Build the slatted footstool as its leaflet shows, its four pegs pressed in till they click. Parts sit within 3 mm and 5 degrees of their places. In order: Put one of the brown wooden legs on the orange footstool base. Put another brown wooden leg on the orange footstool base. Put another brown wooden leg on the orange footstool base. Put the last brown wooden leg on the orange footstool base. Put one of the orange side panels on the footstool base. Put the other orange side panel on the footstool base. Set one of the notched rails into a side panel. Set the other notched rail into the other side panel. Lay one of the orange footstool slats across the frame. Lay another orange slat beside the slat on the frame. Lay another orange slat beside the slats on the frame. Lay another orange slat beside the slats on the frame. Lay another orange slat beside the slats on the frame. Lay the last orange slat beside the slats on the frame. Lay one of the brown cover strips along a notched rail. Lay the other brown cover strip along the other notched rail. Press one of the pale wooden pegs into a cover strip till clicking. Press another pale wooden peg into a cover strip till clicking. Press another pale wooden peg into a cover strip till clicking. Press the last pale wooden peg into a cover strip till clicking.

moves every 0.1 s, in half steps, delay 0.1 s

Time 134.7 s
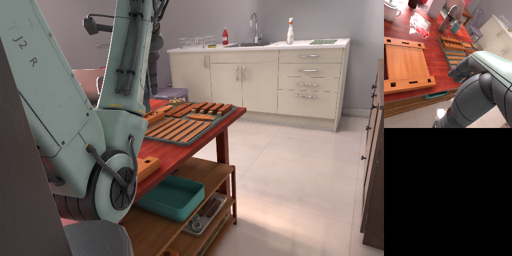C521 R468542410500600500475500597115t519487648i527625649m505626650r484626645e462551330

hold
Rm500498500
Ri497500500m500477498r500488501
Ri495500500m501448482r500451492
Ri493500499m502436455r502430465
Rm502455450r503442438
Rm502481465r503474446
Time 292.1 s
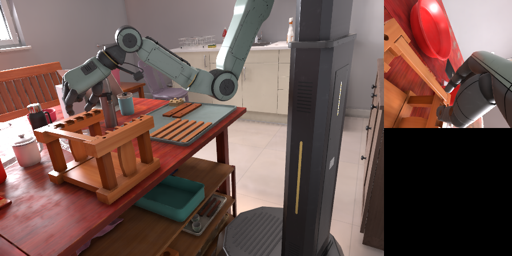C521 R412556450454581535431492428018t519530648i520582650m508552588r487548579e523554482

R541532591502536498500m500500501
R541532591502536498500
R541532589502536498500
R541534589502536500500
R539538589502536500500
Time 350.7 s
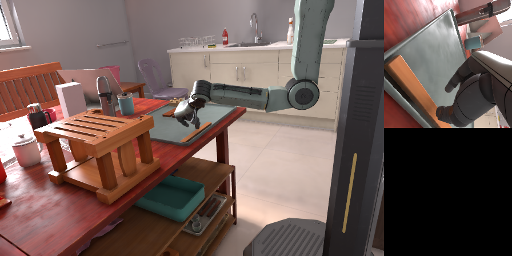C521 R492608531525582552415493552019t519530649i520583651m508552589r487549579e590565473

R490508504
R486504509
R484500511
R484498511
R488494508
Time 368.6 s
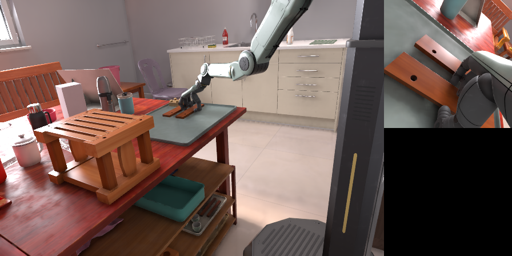C521 R491618612500600500415500552028t522524629i522589631m508553590r487548580e561543527

Rt499504501i500495499m500499496r500500496
hold
R500500500t501506498i501494498m500500496r500500496
Rt501506497m500500496r500500497
Rm500500496r500500497
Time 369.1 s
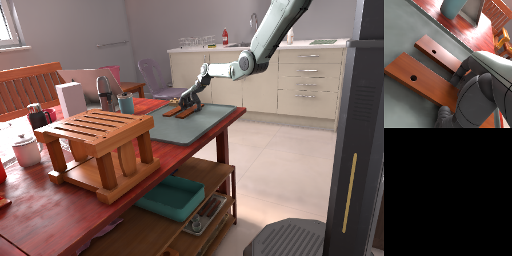C521 R491618612500600500415500553027t522524630i522588631m508552585r487549575e561543527

Rm500500496r500501497
Rm500500496r500501497
R500498500
R500490500m500500497r500501497
R500478498
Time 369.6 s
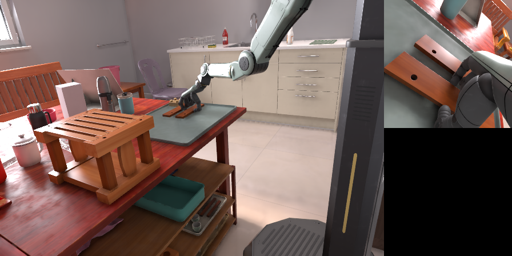C521 R491617612500600500415500552027t522524629i522588631m508552579r487550571e561543527

R496462488m500501498r500501498
R491452472m500502498r500501498
R484448449
R479450429
R477446419
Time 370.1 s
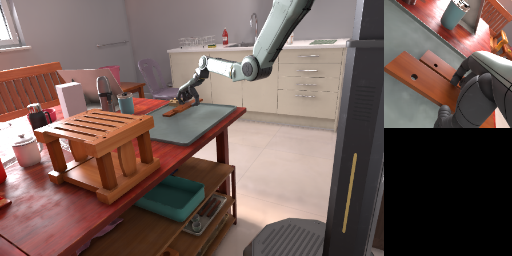C521 R488606603500600501415500553028t522524629i522588631m508554576r487551567e563548521

R475444415
R475446413
R475446411
R473446411
R471448411
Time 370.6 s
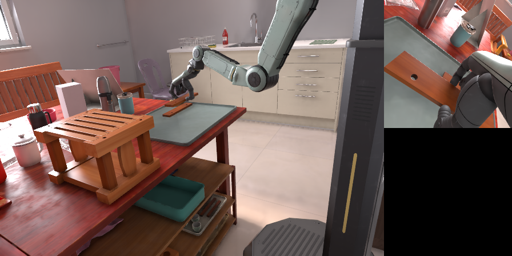C521 R482590579500600501415499553028t522524629i522588631m508554576r487551567e565555506

R473450409
R473452407
R471452407
R473454407498500498500
R473456407
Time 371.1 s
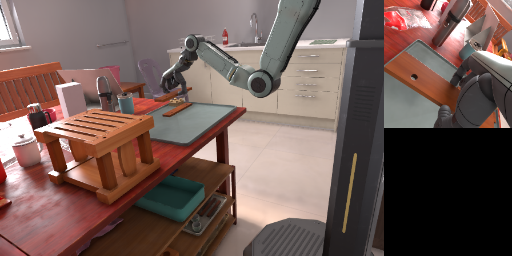C521 R475577554500600501415499553028t522524629i522588631m508554576r487551567e564558496

R470458405
R470462403
R470464403
R470466403
R470468403
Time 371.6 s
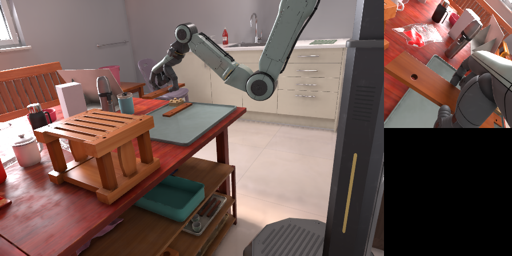C521 R467566527500600501415500553028t522524629i522588631m508554576r487551567e560558488

R470472403
R470476401
R470480399500500500500
R470482399
R470484399
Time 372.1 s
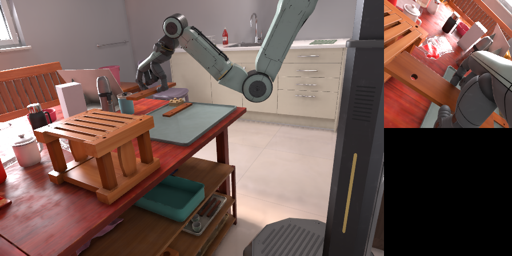C521 R459559499500600501415500553028t522524629i522588631m508554576r487551567e553557479

R472488399
R472490399
R472492399
R470494399
R470498399
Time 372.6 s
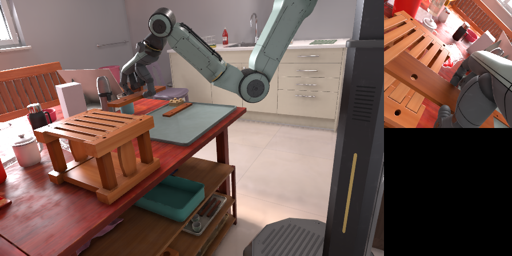C521 R451556470500600501415500553028t522524629i522588631m508554576r487551567e546553468

R470498399
R470498399
R475508407
R479522421
R486540450
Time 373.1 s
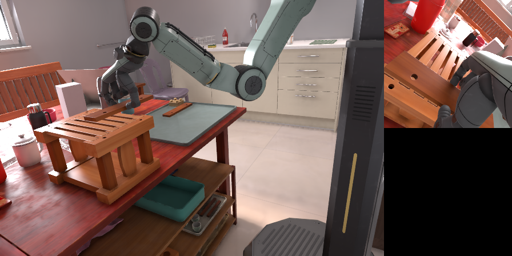C521 R443558443501600501415500553028t522524629i522588631m508554576r487551567e539548455

R495552484
R502538502
R502512504
hold
R500500500
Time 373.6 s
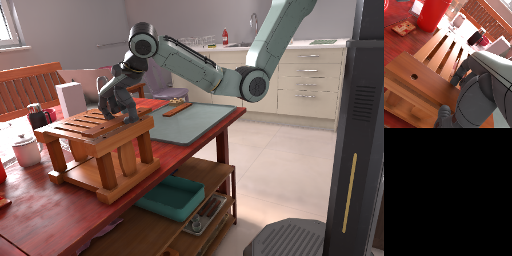C521 R442566439500600500415500553028t522524629i522588631m508554576r487551567e541548453

hold
R500502502
R500504502502500502500
R500508500
R502512498504502504500
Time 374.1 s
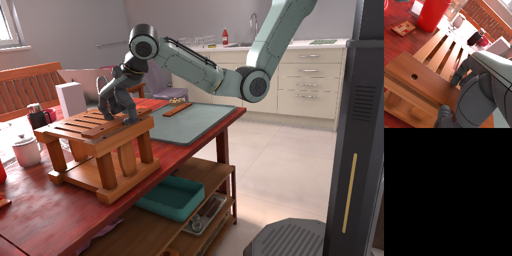C521 R442567439500600501415499553028t522524629i522588631m508554576r487551567e542549453

R502512500
R500510500
R500506500
hold
R500500500
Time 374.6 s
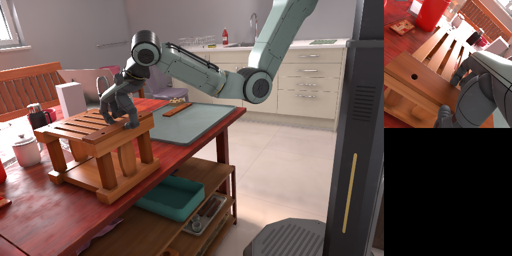C521 R442570439498600503416497554028t522524629i522588631m508554576r487551567e543550453

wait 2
R500498500t500504499i501495499
Rt500502499i500498499
Rt500499500i499500500
R500498500i500501500
Rt500499500
R500498500t500499500i500501500
Rt498497503i499502503
Rt497497503i499502504
Rt499497503m500500501r500499501
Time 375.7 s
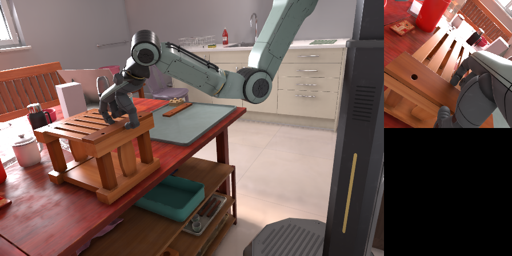C521 R442570439498600503416497554032t522522630i522591632m508554576r487551567e543550453

Rt499498504i499501503m500499506r500498506
Rt500499503m500498509r500497508
R500498500t499500502m500498509r500498507
R500494500t501500500m500500507r500500506
R502480502r500500504
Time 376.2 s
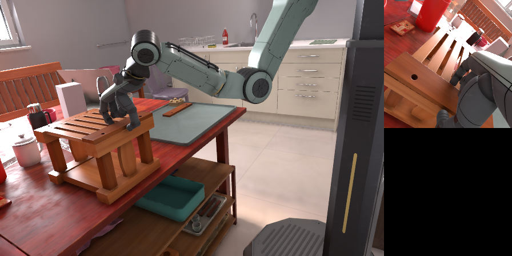C521 R442570439498600503416497554035t520519635i520594637m508552584r487548575e543550453

R502466508t501502497i500499497m500501503r500500504
R507466538t500503499i500498500r500500501
R515474572502498498500t500505499i501496500m500500498r500501498
R519484591502498496500t500500501i500499500m500500501r500501500
R520486597502498496500t500501500i500498498m500499500r500500499
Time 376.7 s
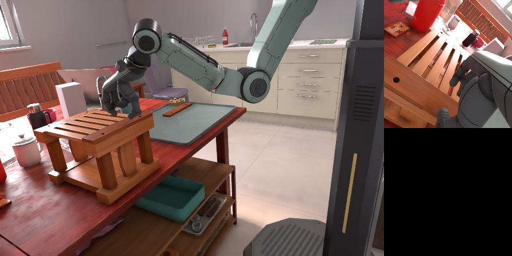C521 R444563447498600503415497553031t521522634i521591636m508553588r487549579e543550456

R520490599t500503499i500496498m500500497r500500497
R520492599502500496500t501505499i501495499m500500496
R520498599502498496500t501498498i500503499m500500502r500500503
R520502601502498496500t500496499
R520506601504500496500
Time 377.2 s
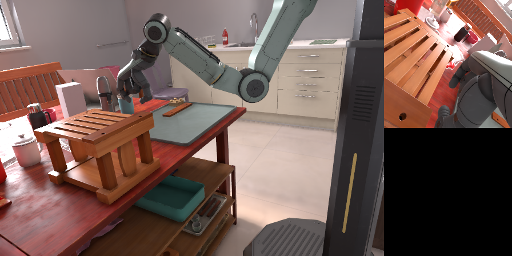C521 R450560478502600504414499551028t522524632i522589634m508552588r487549578e546553470

R520512599504500496500
R520518595502498496500
R520522595502498498500
R520528595502498498500
R521534593
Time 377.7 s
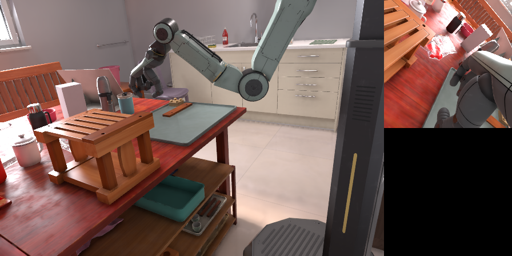C521 R455564503505600506413501550032t521521632i521592633m508552590r487549580e550555479

R519538591502500498500
R517542589504498496500
R517546589
R519550587502500498500
R519552585502500498500
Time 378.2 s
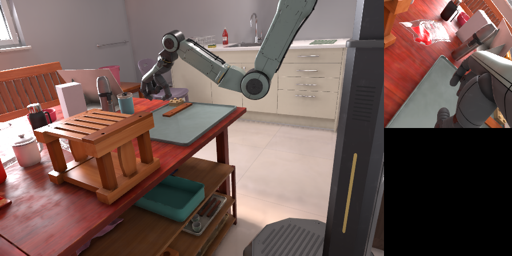C521 R460575528508599507413503549032t521521632i521592633m508552590r487549580e555556487

R517554583504498498500
R517556583504498498500
R517558581
R517560579502498498500
R515556576
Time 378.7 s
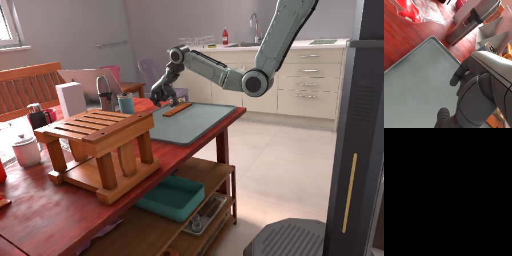C521 R465591552511599509412505548032t521521632i521592633m508552590r487549580e558556494

R510542558502500500500
R507526536
R503512516502500500500
hold
hold
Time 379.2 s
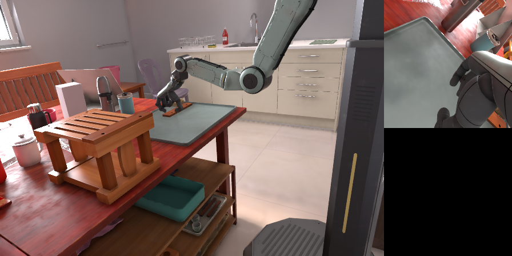C521 R468601566512599509412506547032t521521632i521592633m508552590r487549580e557554500

hold
R500500500 B501500500
B508500500
B520500500
B532500500
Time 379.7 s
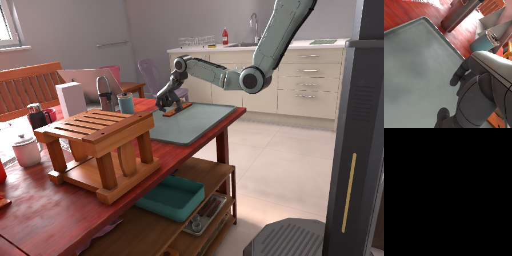C521 R467601567512599510412506547032t521521632i521592633m508552590r487549580e556555500

B542500500
B548500500
B550500500
B547500500
B540500500
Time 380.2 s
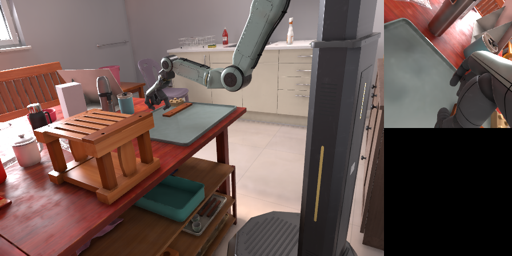C521 R448601585512599510412506547032t521521632i521592633m508552590r487549580e536555520

B529500500
B516500500
hold
hold
hold
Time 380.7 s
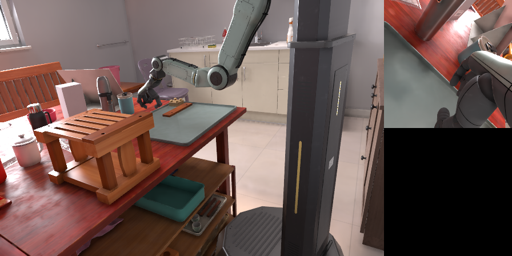C521 R440601592512599510412506547032t521521632i521592633m508552590r487549580e530554526

hold
hold
R515506515
R535508533502502502500
R556516550502504502500
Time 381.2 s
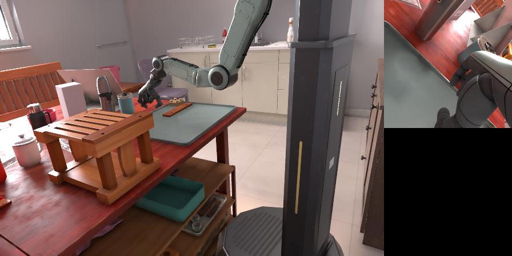C521 R441602593512599510412506547032t521521632i521592633m508552590r487549580e530555526

R568522564502504502500
R573524571504504502500
R573522571504504502500
R573524569504504502500
R573524567504504502500
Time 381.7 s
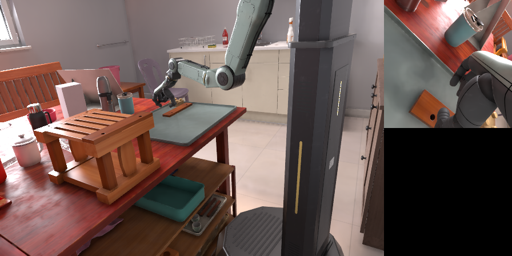C521 R459607611510599512414503550032t521521632i521592633m508552590r487549580e538556529

R558518554504504502500
R539512539
R521506519
hold
hold
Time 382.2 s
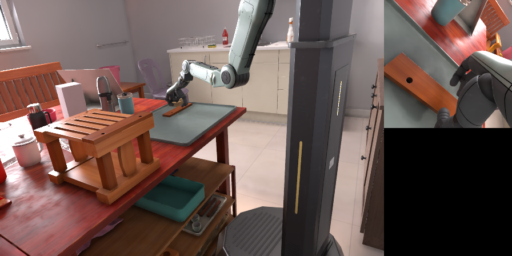C521 R472611624509599514415500552032t521521632i521592633m508552590r487549580e543556533

hold
R502510498
R502520496
R502524496
R500518498
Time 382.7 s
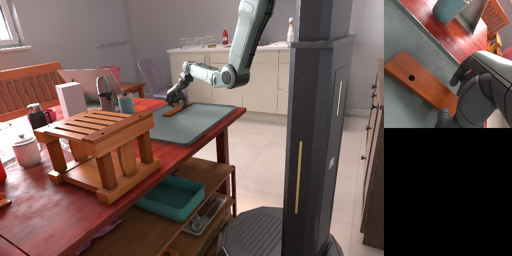C521 R473614624509599514415500553032t521521632i521592633m508552590r487549580e543556532

R500514500
R500508500t501502497i501498497
R500504500t501505497i501495497
R500504500i501495498
Rt500501501i500499501m500500499r500500499
